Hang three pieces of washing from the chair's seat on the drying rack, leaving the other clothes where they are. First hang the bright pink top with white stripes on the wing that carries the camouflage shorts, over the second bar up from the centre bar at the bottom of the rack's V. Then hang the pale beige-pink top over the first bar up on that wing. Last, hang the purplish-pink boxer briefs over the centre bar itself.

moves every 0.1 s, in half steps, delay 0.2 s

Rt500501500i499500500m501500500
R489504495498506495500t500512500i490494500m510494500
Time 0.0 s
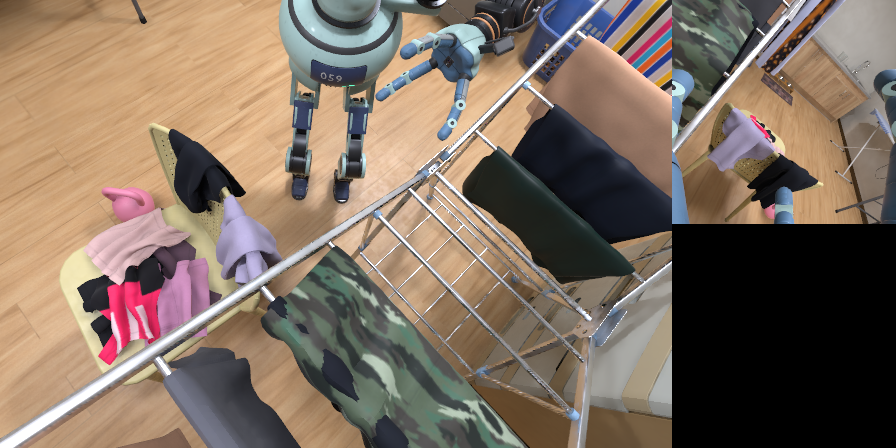C570 R544617345428516432431479569142t500418647i571541647m429541647e550533408

R471508487497518488500
R446516475492532479500t500511500i491495500m509495500
R422524463485546470500t500507499i491495499m509495499
R405528453477556462500t500506500i491495500m509495500
R396530447471560457500t500505500i491495500m509495500
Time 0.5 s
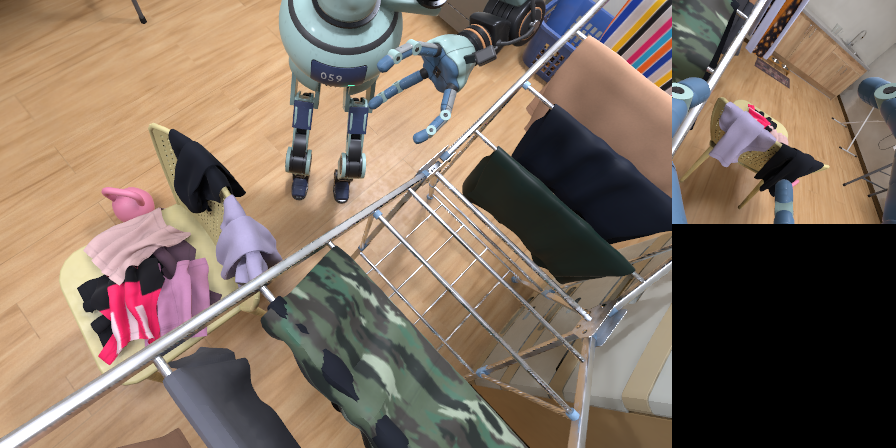C570 R532621341417524449447495584120t500432647i559534647m441534647e547534403

R389530444463560458500t500506500i490494500m510494500
R388526441457556462500t500507500i490494500m510494500
R387524439452554464500t500508500i491495500m509495500
R388522437451550468500t500508500i496498500m504498500
R387522439449548472500t500508500i497498500m503498500
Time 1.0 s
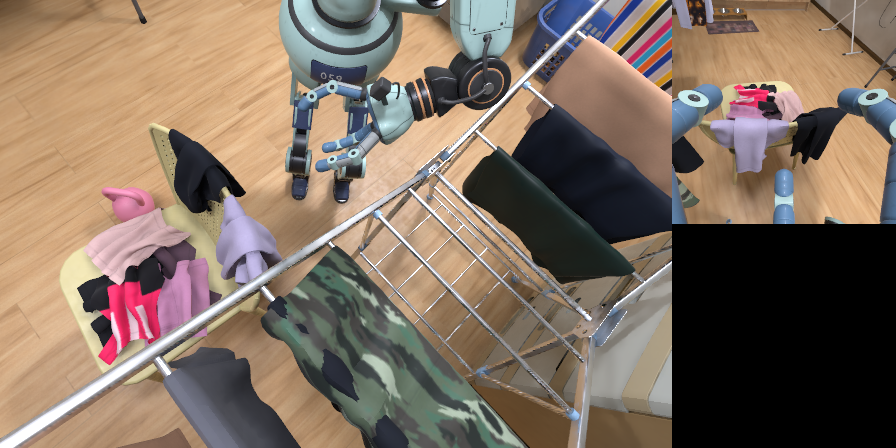C570 R505628328411543482497534594094t500441647i546526647m454526647e538537394

R386522441447546475500t500504500i499500500m501500500
R386520441447546477500t500503500i489493499m511493499
R385522442446544479500t500503500i499499500m501499500
R384524446443544480500t500511499i488493498m512493498
R385528449441546479500t500502500i504503500m496503500
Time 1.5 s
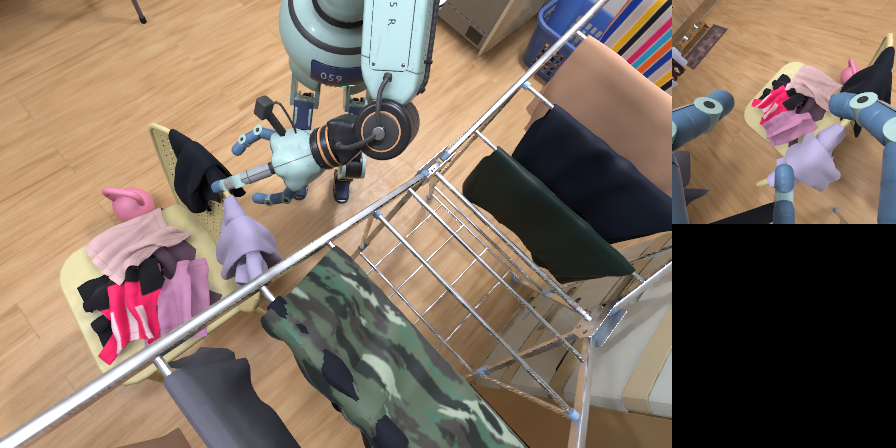C570 R470635311420560497550569552075t500450647i537521647m463521647e523545382

R382532450440550479500
R384536451438552478500
R390540453436554477500i504502500m496502500
R396544458437554475500
R405546462437556473500
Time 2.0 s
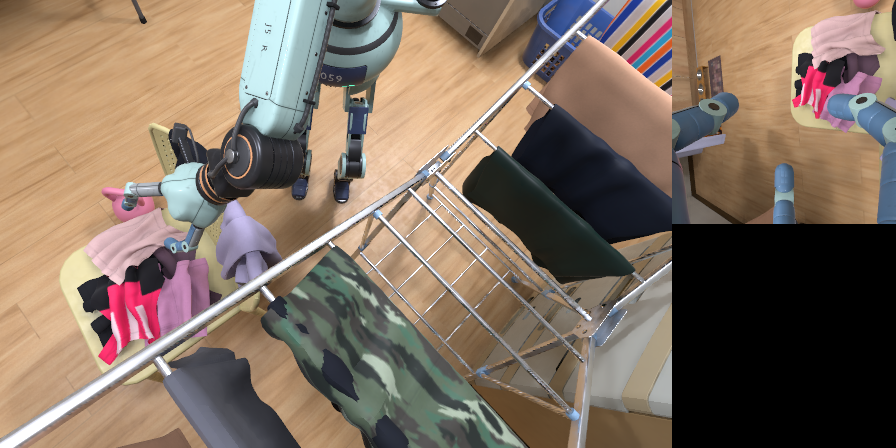C570 R438644299432573495573566480079t500452647i541524646m459524646e506556373

R413548465437558473500
R420548468440558472500
R427550471442560469500
R436548473444560468500
R439548474445560466500
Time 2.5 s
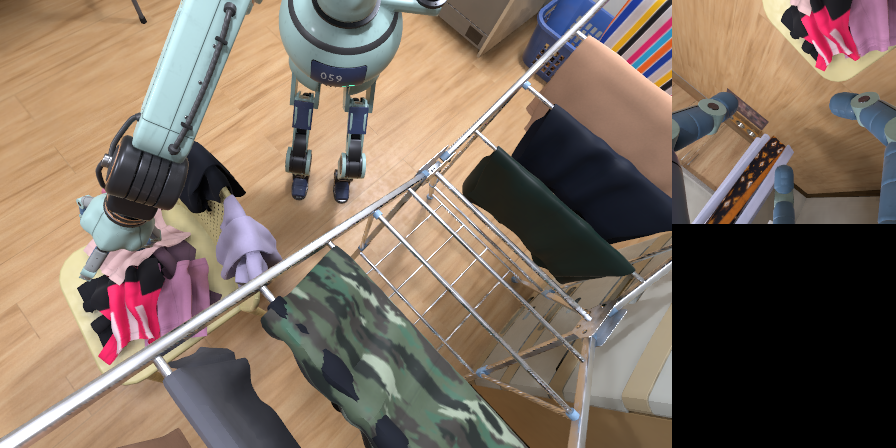C570 R415657290447583483554518418080t500452647i542524646m458524646e489570368

R444548478448560465500
R449548482448562463500
R455546483451562462500
R459546485453562458500
R462544486453560456500
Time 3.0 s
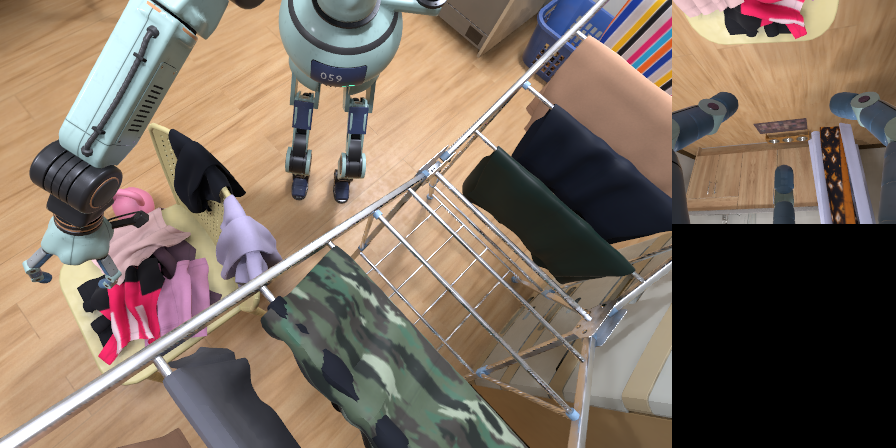C570 R400669284461586468496464407080t500452647i542524646m458524646e475586368

R466542488455560453500
R472538490458558450500
R475536492459558448500
R479530493463552449500
R483526495467546451500
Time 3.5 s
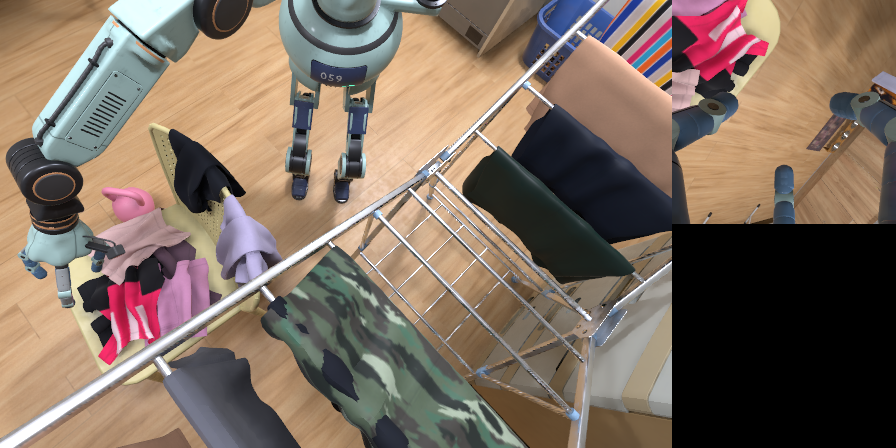C570 R391680282476583450432449448080t500452647i542524646m458524646e464601371

R489520495472536460500
R493512497479524472500
R497506497488512482500
hold
R500502500
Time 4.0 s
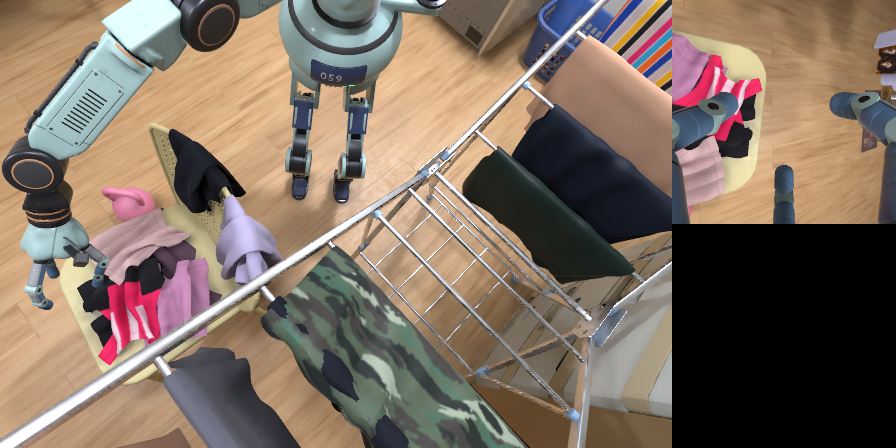C570 R388684281486577437407468481080t500452647i542524646m458524646e459610375

hold
hold
R500502500
R499512502e501510503
R499522502e503524503
R501530503e503536503
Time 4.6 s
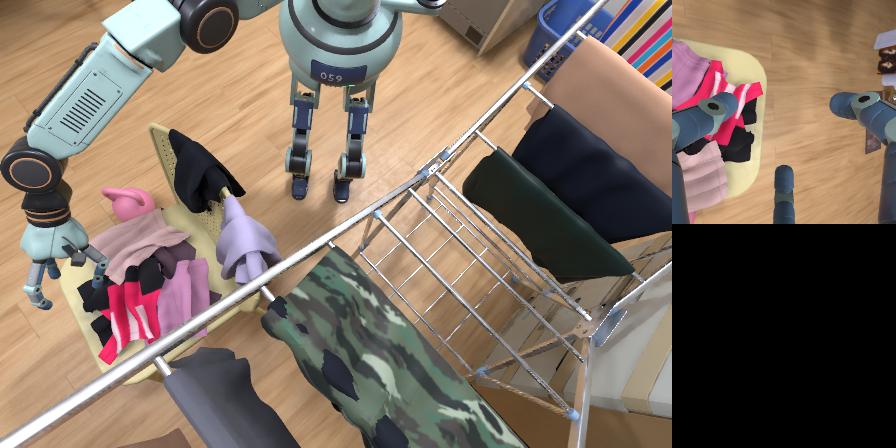C570 R388685281486577437407468481080t500452647i542524646m458524646e459611375

R502536501e503544503
R500544500e501552503
R499552497e502558501
R499546497e501552503
R500540500e502544501
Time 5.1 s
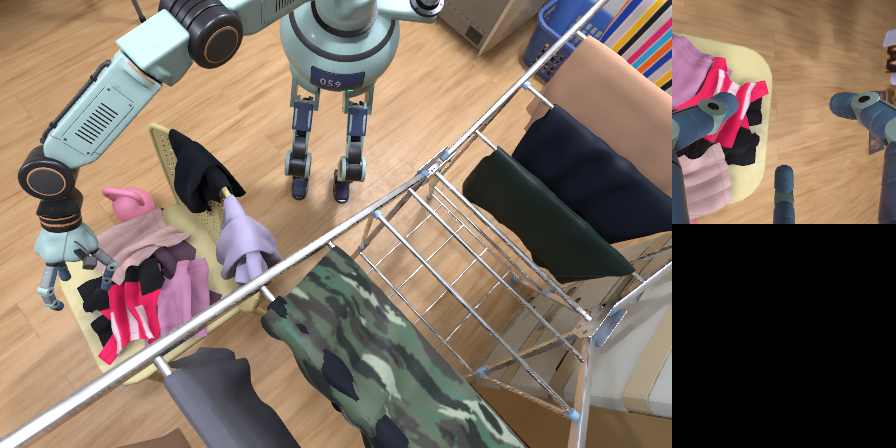C570 R388694281486577437407468481080t500452647i542524646m458524646e459621376

R500538500e502540501
R500542500e501542498
R501548498e501546498
R501546498e502544496
R500544500e502540496
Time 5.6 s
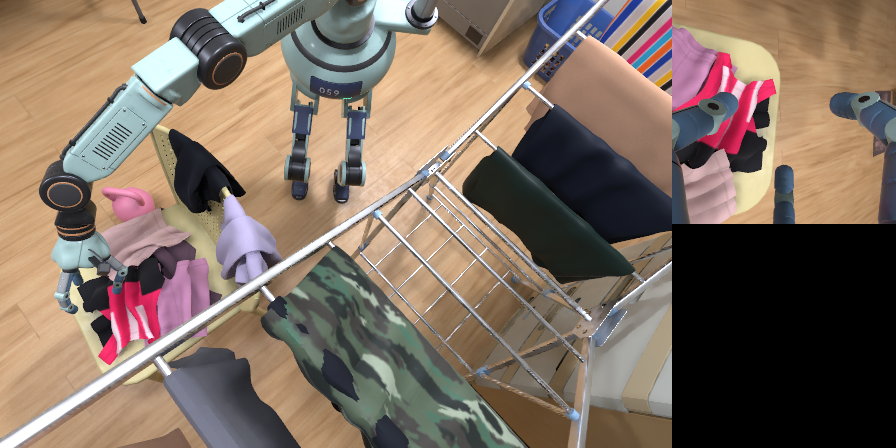C570 R388708281486577437407468481080t500452647i542524646m458524646e459637376

R498548499e500540496
R498544499e501536494
R501544498e501532494
R500544500e501532492
R498546499e501534492
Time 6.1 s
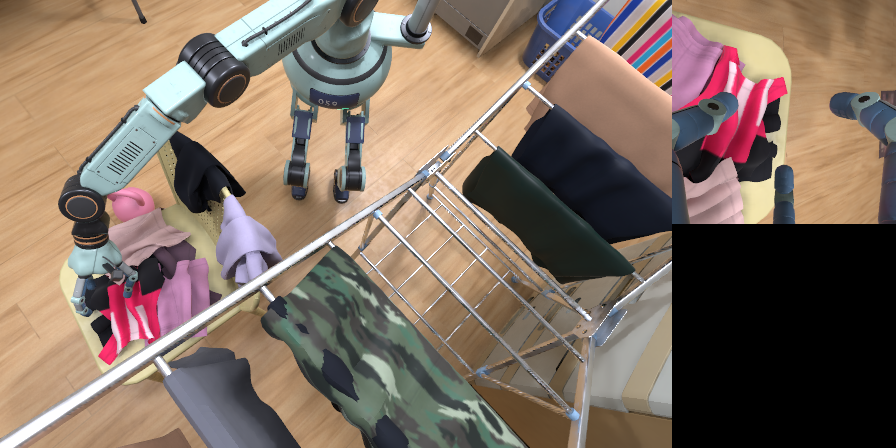C570 R388720280486576437407468481080t500452647i542524646m458524646e459647375

R498542499e501530492
R500544500e502528490
R501544498e502528490
R500544500e502530490
R500540500e501526492
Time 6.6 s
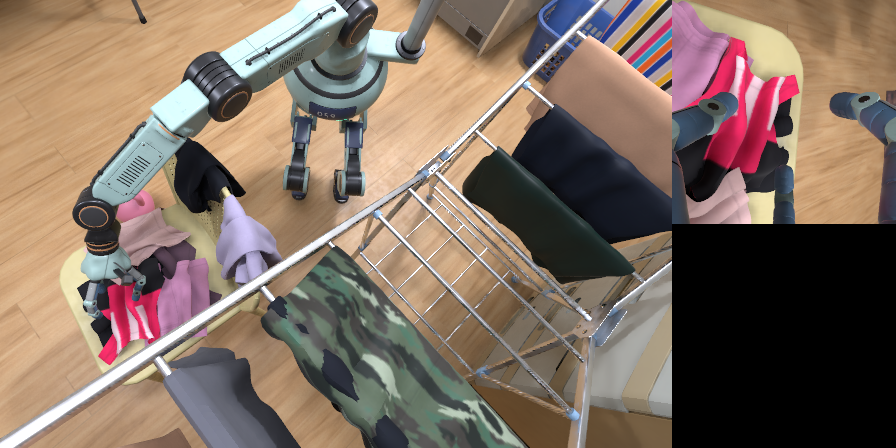C570 R388732280486576437407468481080t500452647i542524646m458524646e459656372

R500538500500502500500e500524489
R500534500e501522492
R500528500500500500500e501520494
R499520502
R499510502e498508499
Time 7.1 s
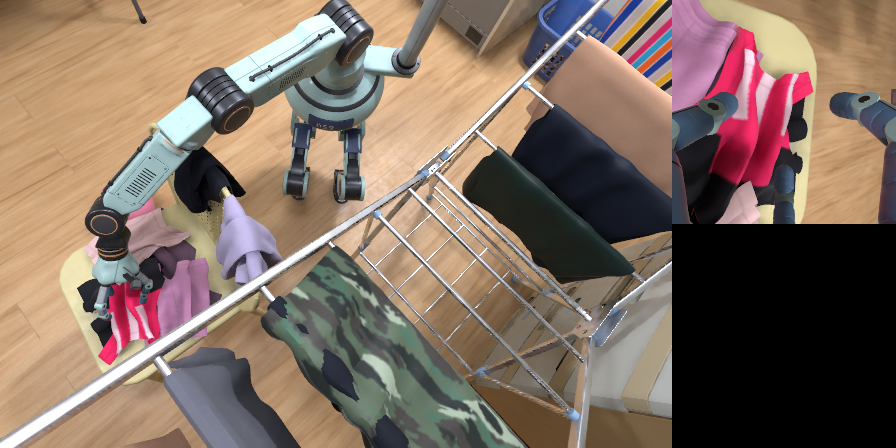C570 R388743280486576437407468482080t500452647i542524646m458524646e459662370

hold
hold
R500504500t500501500i499499500m501499500
R497518503496504505500t500505500i496497500m504497500
R491532507489506511500
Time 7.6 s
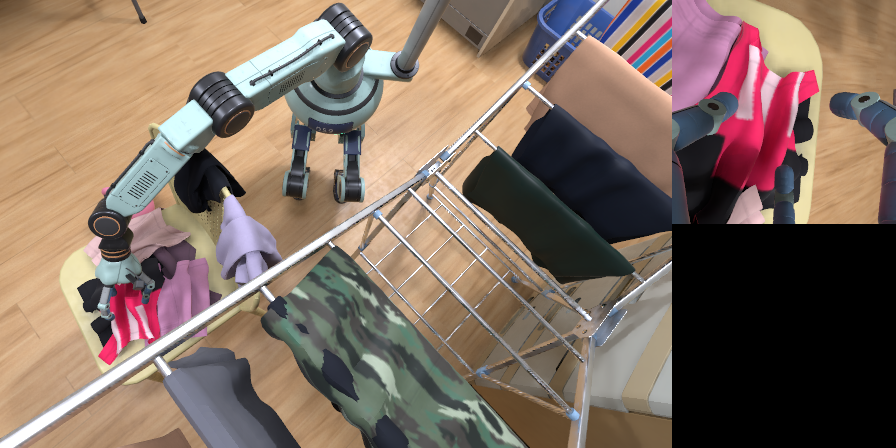C570 R388745281486577437407468482080t500452647i542524646m458524646e459663370

R488540508488508512500t500505500i496498500m504498500
R488540508489508511500t500501500i499500500m501500500
R493536506t500508498i490495498m510495498
R497530503t500503500i497499500m503499500
R500526500t500510498i489493498m511493498
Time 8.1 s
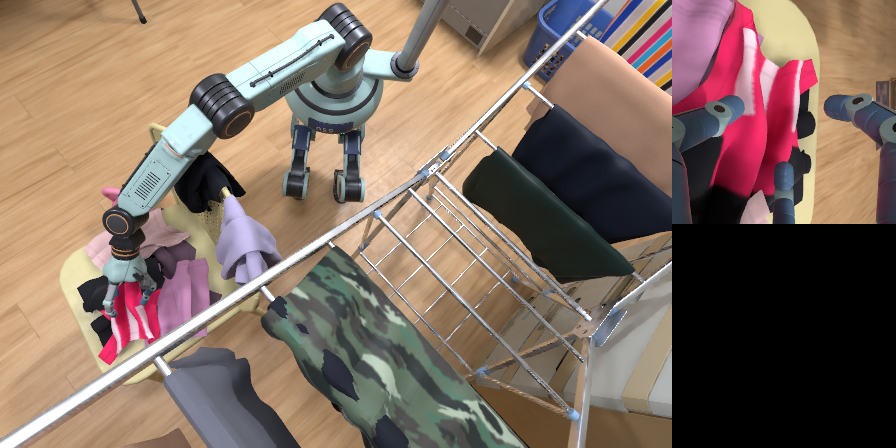C570 R386754282476570432409459490071t500457647i538522646m462522646e459666370

R500524500t500498501i502501501m498501501
R500514500
hold
hold
hold
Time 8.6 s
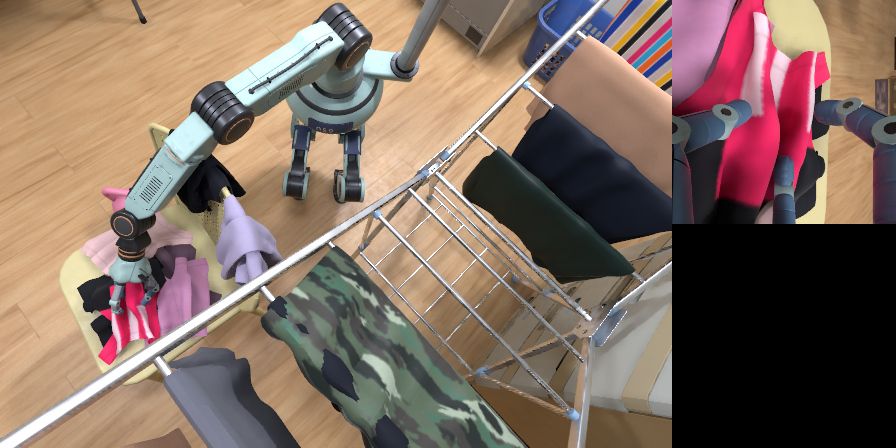C570 R385759283476570432409459490059t500461646i532519646m468519646e459670370

hold
hold
hold
hold
hold
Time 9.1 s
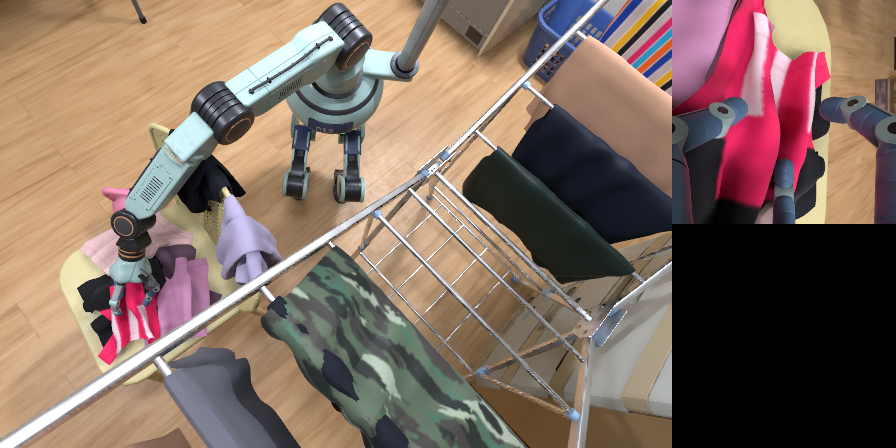C570 R385759283476570432409459490064t500460647i535520646m465520646e459670370

Rt500505500i496498500m504498500
R502502501
R503504503t500505500i496498500m504498500
R503502503t500505500i496498500m504498500
R503502503t500505500i496498500m504498500
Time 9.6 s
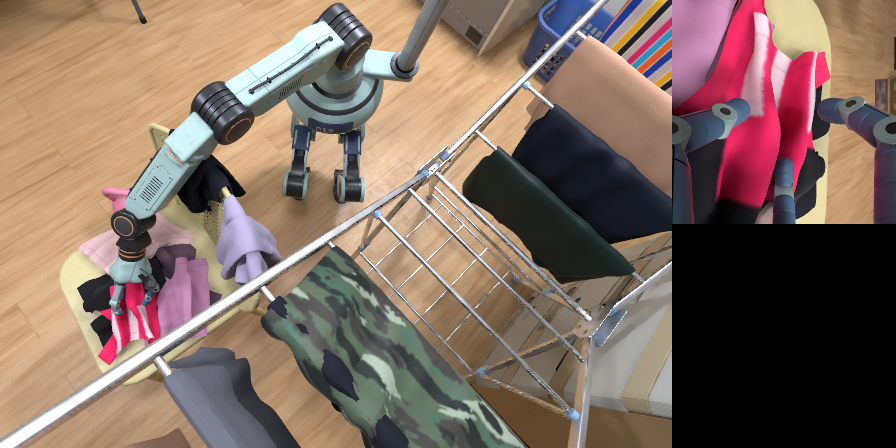C570 R386760283476569432409459490057t500464647i532518646m468518646e459670370

Rt500505500i496498500m504498500
R503502503t500505500i496497500m504497500
R503502503t500505500i496497500m504497500
R501502503t500505500i496498500m504497500
R502502501t500505500i496498500m504498500
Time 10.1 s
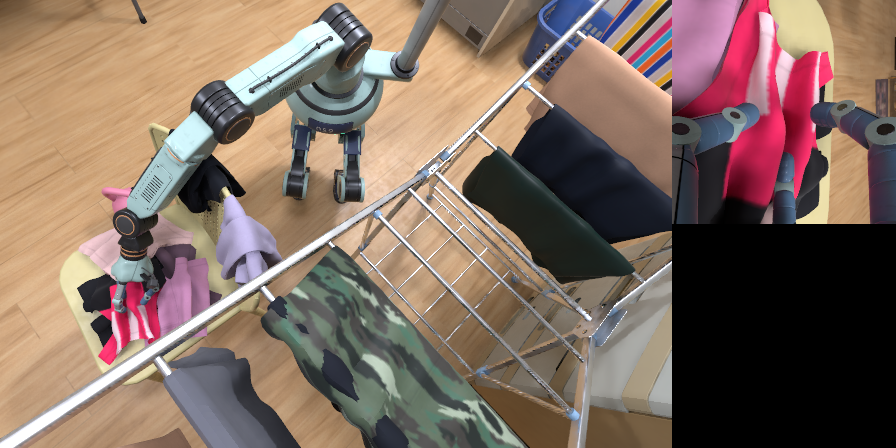C570 R386760284476570432409459490044t500471647i526515646m474515646e459669370

R504504502t500505500i496498500m504498500
R503502503t500505500i496498500m504498500
R503502503t500505500i496498500m504498500
Rt500505500i496498500m504498500
R504502502t500505500i496497500m504498500
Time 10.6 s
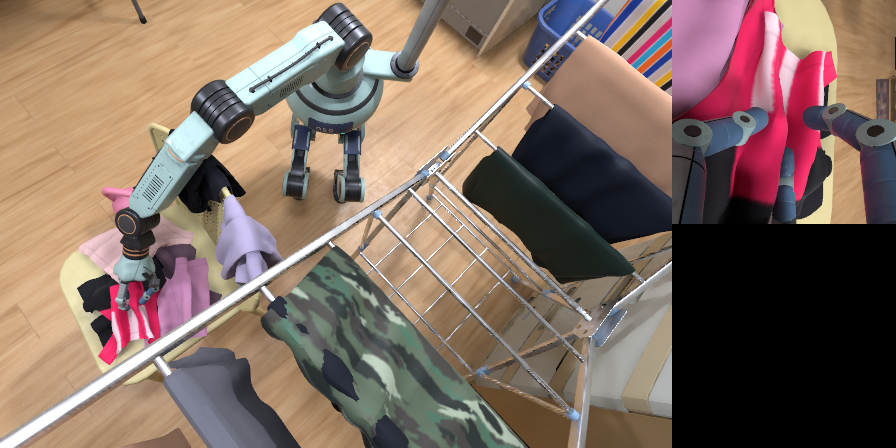C570 R387761284476570432409459490031t500478647i521512646m479512647e459668369

R503502503t500505500i496497500m504497500
R503502503t500505500i496497500m504497500
R501502503t500505500i496498500m504497500
R501502503t500505500i496498500m505498500
R503502503t500505500i496498500m505498500
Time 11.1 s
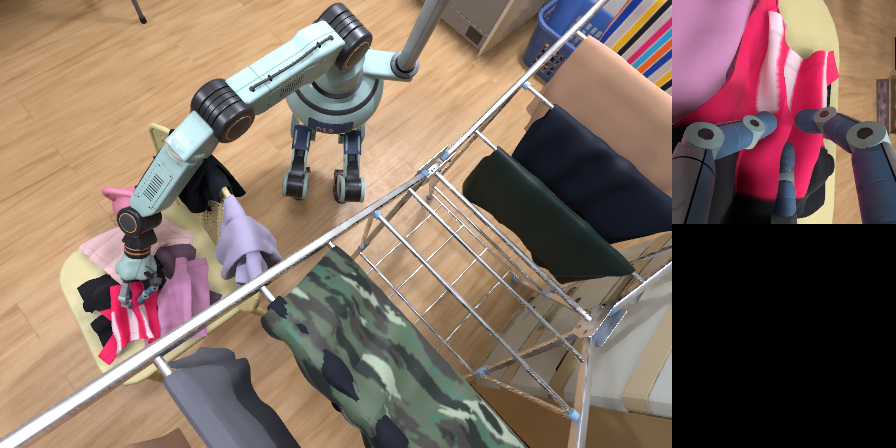C570 R388761285476570432409459490017t500486647i515509647m484509647e459667369

Rt500505500i496498500m505497500
Rt500506500i496497500m505497500
R500502500t500506500i495497500m505496500
Rt500507499i495497500m506495499
Rt500508498i495497499m507494498
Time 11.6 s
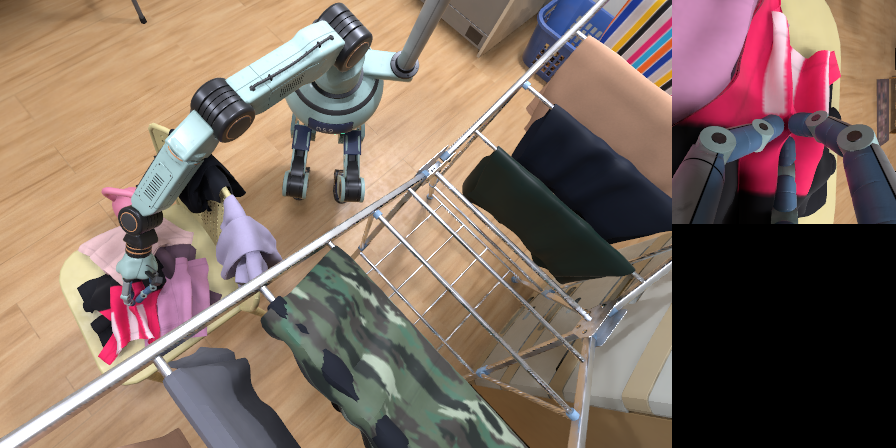C570 R388762285476570432409459490007t500491648i511506647m489507648e459667369

Rt500504498i494497499m504496497
Rt500503498i494497499
Ri494497499
Rt500504498
Rt500515492i485492490m518488489
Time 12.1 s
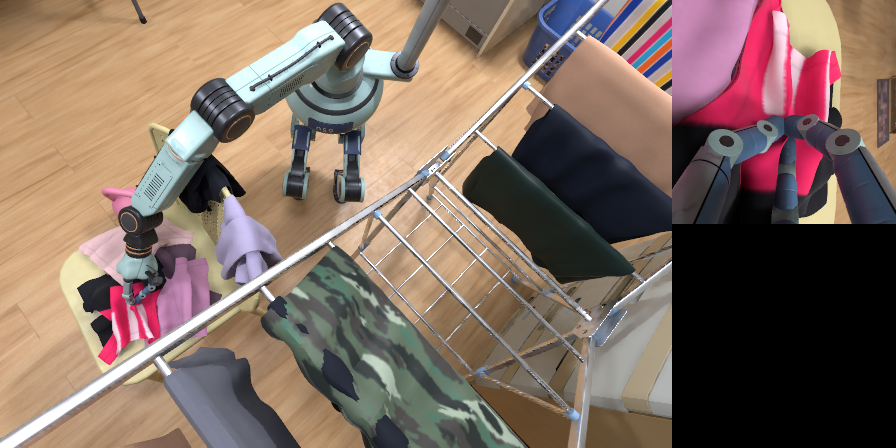C570 R388762285476570432409459490000t500494648i505503648m490507648e459667369

Rt500524485i474486478m529482478
Rt500530479i468481469m536478469
hold
Ri468482469
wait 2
R500488500
R500478500
R500474500
R500478500
R500486500
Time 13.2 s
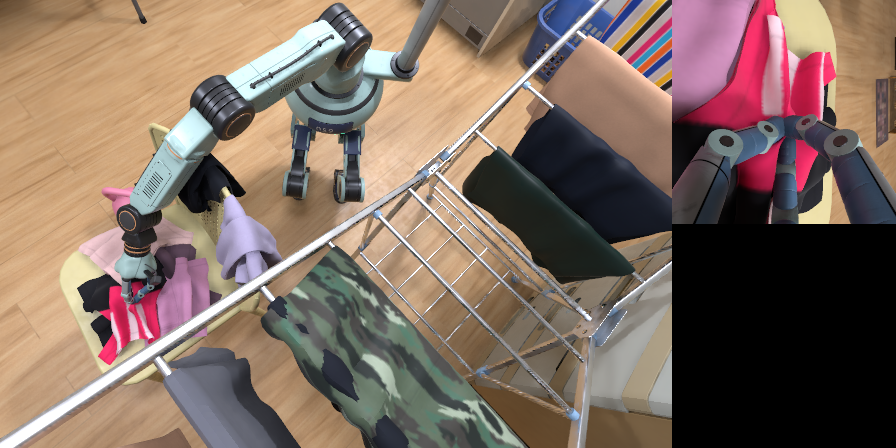C570 R388758285476570432409459490000t500494648i505503647m490507648e460664370

hold
hold
hold
R508488492
R517476486
R520470483
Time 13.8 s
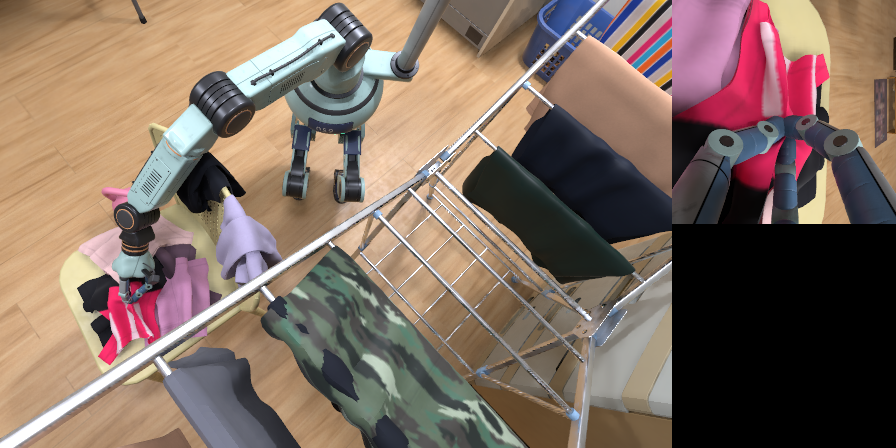C570 R388756285476570432409459490000t500494648i505503647m490507648e460662369

R518466484
R516458487
R518452488
R517448490
R515446491
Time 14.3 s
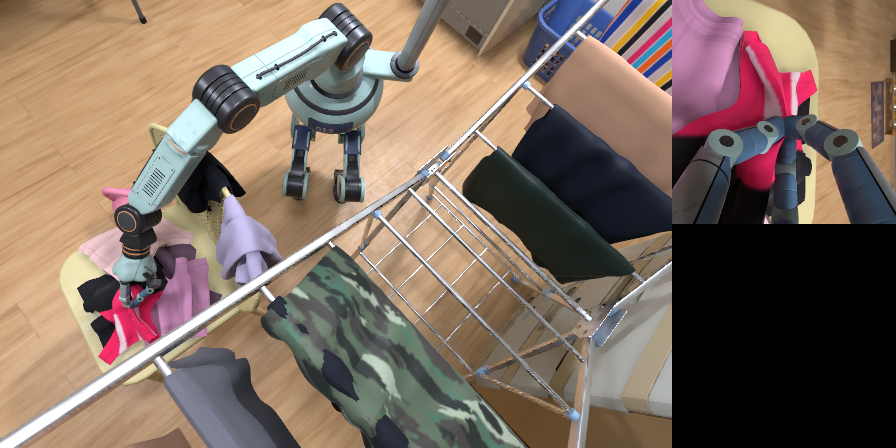C570 R393746281476569432409459490000t500494648i505503647m490507648e465653368

R512450492
R509462493
R506480496
hold
hold
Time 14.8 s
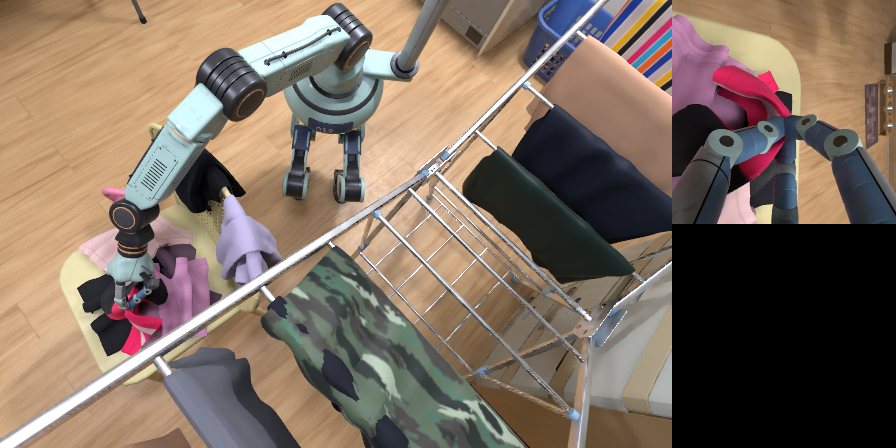C570 R397734279476569432409459490000t500494648i505503647m490507648e468645369

hold
hold
hold
hold
hold
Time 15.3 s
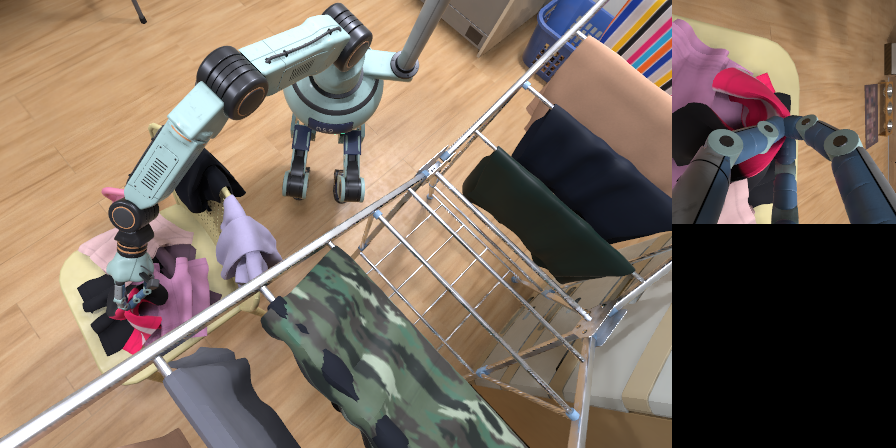C570 R397734279476569432409459490000t500494648i505503647m490507648e468645369

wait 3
R506478501
R514452502500498500500
R529424504499496502500
R539404506497494501500
R549388508496494500500
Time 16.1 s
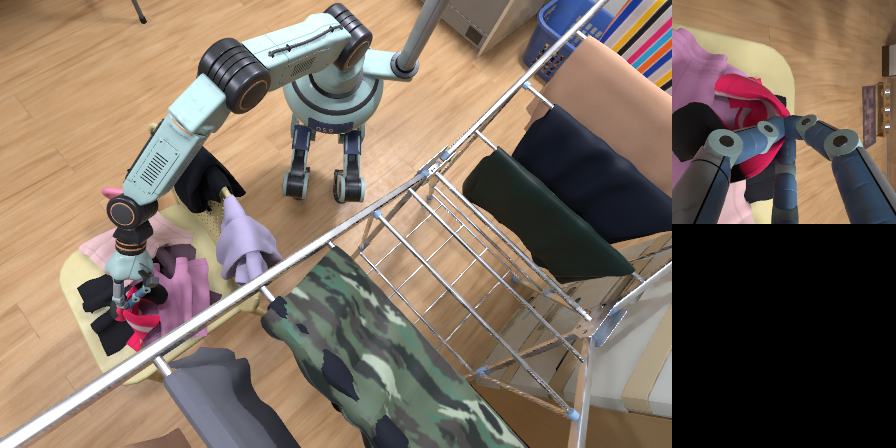C570 R400724279477569431410458489000t500494648i505503647m490507648e471637370

R552380511493494501500
R555376513490492502500
R553380514490492502500
R553378514490494502500
R556376515488494502500
